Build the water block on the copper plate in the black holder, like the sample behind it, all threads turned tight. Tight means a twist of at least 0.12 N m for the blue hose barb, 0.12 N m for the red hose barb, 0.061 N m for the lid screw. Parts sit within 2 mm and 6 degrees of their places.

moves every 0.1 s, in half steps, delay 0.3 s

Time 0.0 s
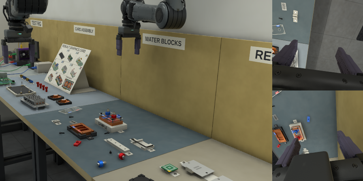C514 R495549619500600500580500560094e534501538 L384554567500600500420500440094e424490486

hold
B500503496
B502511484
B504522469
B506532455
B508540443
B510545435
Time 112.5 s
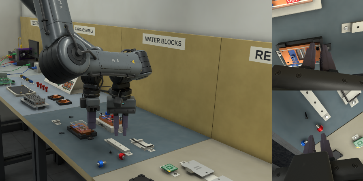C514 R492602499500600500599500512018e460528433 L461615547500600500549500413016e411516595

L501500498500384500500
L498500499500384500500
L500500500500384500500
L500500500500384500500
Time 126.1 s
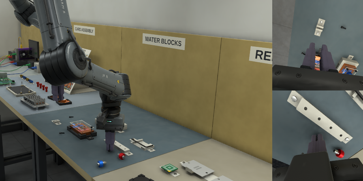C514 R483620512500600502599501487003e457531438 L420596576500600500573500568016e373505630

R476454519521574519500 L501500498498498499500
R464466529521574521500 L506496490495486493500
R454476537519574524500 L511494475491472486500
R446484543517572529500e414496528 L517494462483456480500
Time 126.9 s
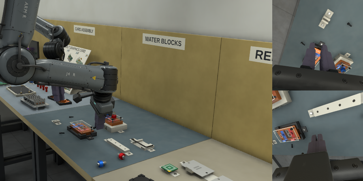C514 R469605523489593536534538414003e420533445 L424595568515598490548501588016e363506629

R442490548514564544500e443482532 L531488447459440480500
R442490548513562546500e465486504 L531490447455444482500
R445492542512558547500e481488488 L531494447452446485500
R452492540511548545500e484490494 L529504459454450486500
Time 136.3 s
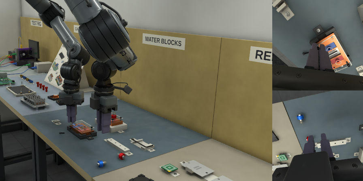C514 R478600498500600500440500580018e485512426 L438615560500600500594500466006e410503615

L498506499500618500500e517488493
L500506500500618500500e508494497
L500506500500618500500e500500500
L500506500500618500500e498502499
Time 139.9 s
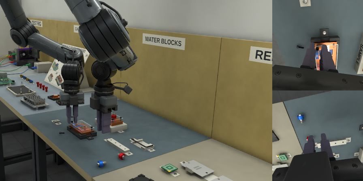C514 R478600498500600499440500580018e485512426 L438615560500600500582500557016e374529599

L500500500500384500500
L500500500500384500500
L500500500500384500484e463512451
L500500500501384498500
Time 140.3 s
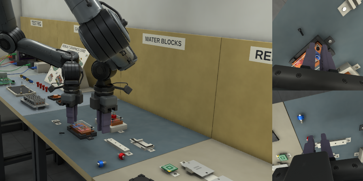C514 R478600498500600499440500580018e485512426 L438615560500600500508500600016e363535586

L502500501501394498500
L501500498500434500500
hold
hold
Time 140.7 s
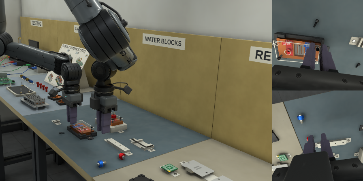C514 R478600498500600499440500580018e485512426 L438615560500600500428500569014e356537575

hold
hold
L500500500500500500500
hold
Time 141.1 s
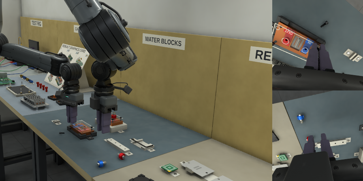C514 R478600498500600499440500580018e485512426 L438615560500600500416500554007e355537574

hold
L501500498501550498500
L501500498501598498500
L503500500500616500500e537494551
L503500500499618502500
L503500500499618502500
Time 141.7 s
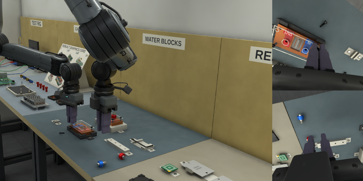C514 R478600498500600500440500580018e485512426 L438615560500600500432500574007e357536578

L501500498500618500500
L501500498500618500500e552474565
L501500498500618500500
L501500498500616500500
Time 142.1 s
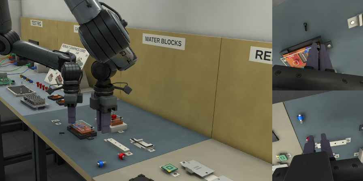C514 R478600498500600500440500580018e485513426 L438615560500600500514500599007e366533591

L501500498500616500500
L501500498500618500500
L501500498500618500500
L500500497500616500500
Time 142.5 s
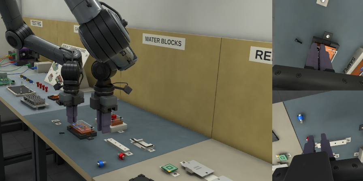C514 R478600498500600500440500580018e485512426 L438615560500600500586500552007e377527603

L500500497500616500500
L500500497500618500500
L500500497500618500500
L500500497500616500500
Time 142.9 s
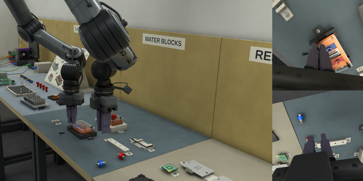C514 R478600498500600500440500580018e485512426 L438616560500600500594500466007e387520610

L500500497500616500500
L500500497500616500500
L500500497500616500500
L500500497500618500500
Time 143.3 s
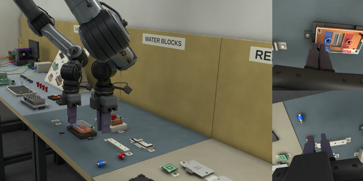C514 R478600498500600500440500580018e485512426 L438616560500600500532500405007e397513614

L500500497502618501500
L501500498502616501500
L500500500500614500500
L500500500500600500500
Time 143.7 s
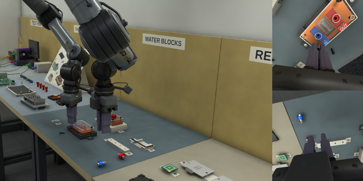C514 R478600498500600500440500580018e485512426 L438616560501600500447500415007e407505615

L500500500500582500500e520484496
L500500500500560500500
L500500500500540500510
L500500500500522500509
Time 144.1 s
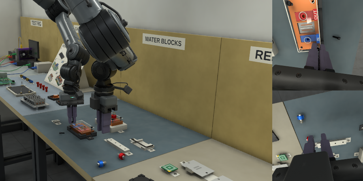C514 R478600498500600499440500580018e485512426 L438616560500600500402500479007e415498614

hold
hold
L501500498500490500500
L501500498500450500500
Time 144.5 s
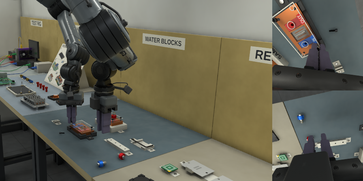C514 R478600498500600499440500580018e485512426 L438616560500600500400500506017e417497613

L500500500500408500500
L499500502500386500500
L499500502500384500500
L500500500500384500500
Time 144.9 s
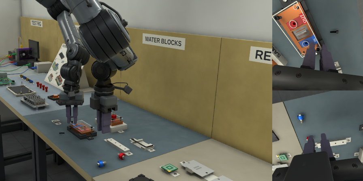C514 R478600498500600499440500580018e485512426 L438616559500600500402500480016e413501614

L500500500500382500500
L500500500500382500500
L500500500500384500500
L500500500500384500500
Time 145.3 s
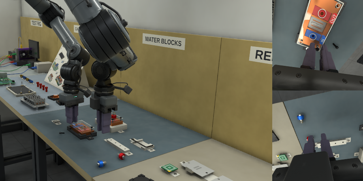C514 R478600498500600499440500580018e485512426 L438615560500600500453500412016e402509615

L500502500500384500500
L500502500500384500500
L500500500500384500500
L500500500500384500500
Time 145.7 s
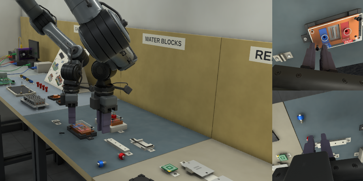C514 R478600498500600499440500580018e485512426 L438615560500600500539500408016e392517612

L498500499500384500500
L501500498500382500500
L501500498502382501500
L500500500502384501500e452532452
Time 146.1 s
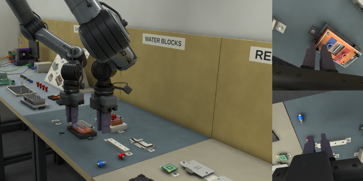C514 R478600498500600499440500580018e485512426 L438615560500600499596500472016e382524607

L500500500501384498500
L498500499501384498500
L501500498500384500500
L501500498500384500500
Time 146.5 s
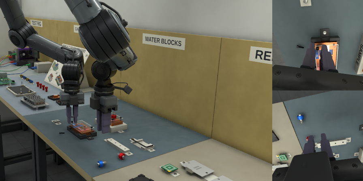C514 R478600498500600499440500580018e485512426 L438615560500600500582500557016e372531597

L500500500500384500500
L500500500501384498500
L500498500501386498484
L500498500500386500500
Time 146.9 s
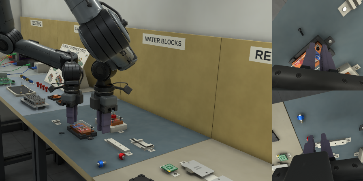C514 R478600498500600499440500580018e485512426 L438615560500600500508500600016e362535583

L500500500500392500500
L501500498501434498500
L502500501501478498500
hold
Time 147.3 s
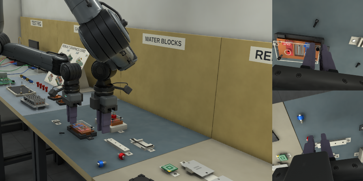C514 R478600498500600499440500580018e485512426 L438615560499600499428500569016e354537572

hold
hold
hold
L503500503500550500500e516500525
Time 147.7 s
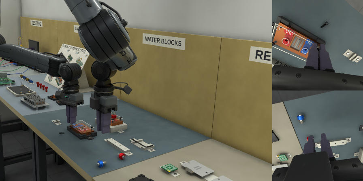C514 R478600498500600499440500580018e485512426 L438615559500600500416500554007e353537571

L503500503501600498500
L504500501501618498500
L504500501501620498500
L504500501500620500500
L504500498500620500500
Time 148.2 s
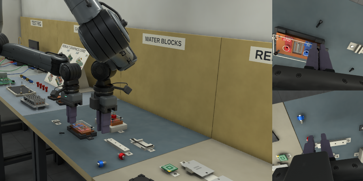C514 R478600498500600499440500580018e485512426 L438615560500600500449500586007e358536578

L504500498500620500500e551478569
L505500497498620499500
L504500495498620499500
L504500495498620499500
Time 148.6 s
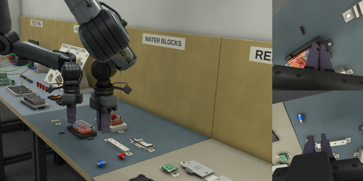C514 R478600498500600500440500580018e485512426 L438615560499600500535500594007e367533591

L504500495498620499500
L502500494500620500500
L501500496500620500500
L500500494498620499500
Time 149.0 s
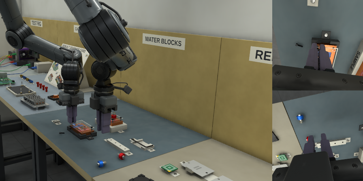C514 R478600499500600500440500580018e485512426 L438616560500600500595500532007e377527603

L500500494497620500500
L500500494499618502500
L498500496500618500500
L498500496500618500500
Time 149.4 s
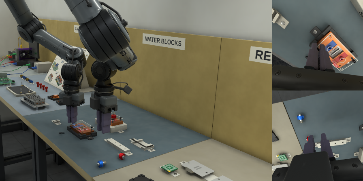C514 R478600498500600500440500580018e485512426 L439616560500600500584500446007e387520610

L497500497500618500500
L498500499500616500500
L498500499500616500500
L497500500502618501500
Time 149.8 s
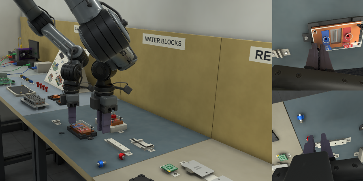C514 R478600498500600500440500580018e485512426 L439616560500600500511500401007e397512614

L499500502502618501500
L499500502500614500500
L500500503500600500500
L500500503502582501500
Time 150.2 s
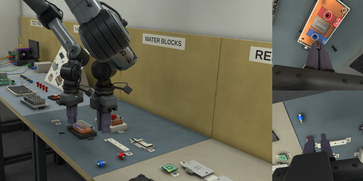C514 R478600498500600499440500580018e485512426 L438616559500600500429500429007e408504615

L500500503502560501500
L500500503500540500510
L502500501500520500509
hold
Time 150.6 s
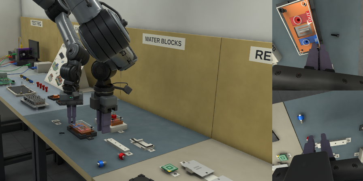C514 R478600498500600499440500580018e485512426 L438616559500600500400500492007e416498613

L502500501
L502500501500500500500
hold
L500500500500492500500
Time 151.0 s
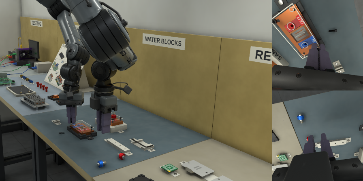C514 R478600498500600499440500580018e485512426 L438616560500600500400500505017e417497613

L500500497500450500500
L498500499500406500500
L499500502500388500500
L502500501500384500500
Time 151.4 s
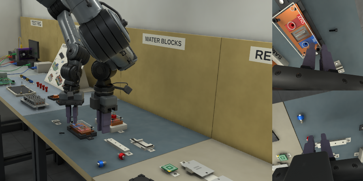C514 R478600498500600499440500580018e485512426 L438616560500600500400500498016e415499614

L500500500500384500500
L498500499500384500500
L500500500500384500500
L500500500500382500500
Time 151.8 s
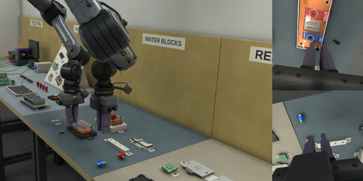C514 R478600498500600499440500580018e485512426 L438615560500600500435500424016e404507615

L500500500500382500500
L500500500502384501500
L501500498502384501500
L501500498500384500500
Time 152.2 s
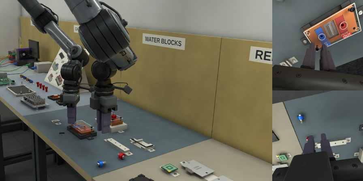C514 R478600498500600499440500580018e485512426 L438615560500600499518499402016e394515613

L500500500501384498500
L499500502501384498500
L500500500500382500500
L500500500500384500500
